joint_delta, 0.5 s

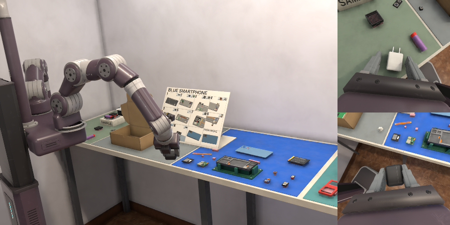R joints 68 38 34 74 -134 -59 -141, 338 -500 144, 49 42 -76, 64 -77 -1, 45. L joints 64 51 34 86 -104 -42 -166, 345 441 26, 56 -32 -76, -50 -87 0, 66. Torso joints 808. Base. Camera -496 -1605 716, 58 76 -28, 77 -62 -10

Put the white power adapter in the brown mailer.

R500500500500500500500489 L501498500502499500501460 B500500500
